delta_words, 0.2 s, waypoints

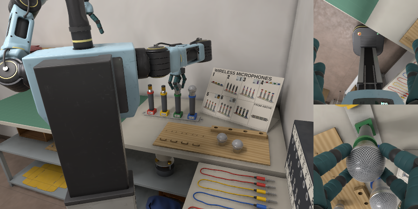R 95 459 1282, 0 100 0, 67 0 75, 32, tips 19 -24 130, 19 24 130, -19 25 130, -19 -23 130. L -342 103 1157, 0 100 0, 99 0 14, 112, tips 19 66 131, 19 -66 131, -19 -66 131, -19 66 131. Base. Camera 1441, -3 40 91, 100 6 0

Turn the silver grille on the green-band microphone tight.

R right 1 down 1 cw 31 close 15t500509498i502484495m502482495r502517494 L right 0 tipaway 0 B500500500
